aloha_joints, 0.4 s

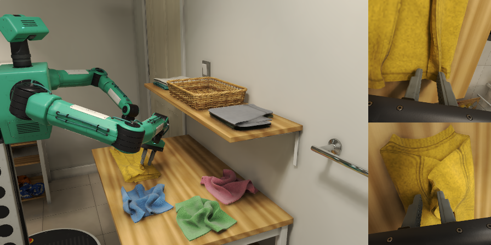R joints 69 34 -87 92 91 -93 -31, 526 -153 44, -36 0 -93, -93 1 36, 26. L joints 84 35 -111 104 100 -76 -24, 454 145 35, -37 0 -93, -93 0 37, 26. Torso joints 604. Base. Camera 193 -1525 679, 35 89 -30, 93 -37 -2
[1.471, 0.611, -1.937, 1.822, 1.742, -1.320, -0.421, 0.23, 1.211, 0.593, -1.511, 1.609, 1.581, -1.632, -0.545, 0.24, 0.604, 0.000, 0.000, 0.000]

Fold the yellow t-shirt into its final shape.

[1.499, 0.629, -1.962, 1.902, 1.559, -1.237, -0.314, 0.23, 1.217, 0.629, -1.520, 1.703, 1.427, -1.537, -0.489, 0.24, 0.604, 0.000, 0.000, 0.000]
